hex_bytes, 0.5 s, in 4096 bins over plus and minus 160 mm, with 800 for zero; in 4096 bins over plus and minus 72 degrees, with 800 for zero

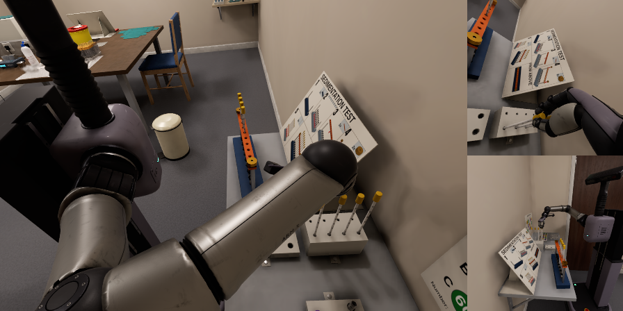R 153 400 295, 0 100 0, 63 0 78, 5, tips 13 29 104, 20 46 105, 6 48 105, -8 34 52. Base. Camera 1437, -6 67 74, 100 9 0

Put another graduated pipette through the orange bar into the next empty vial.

80E802472800800800FFF8008008008008008008008008008018017D0800800800
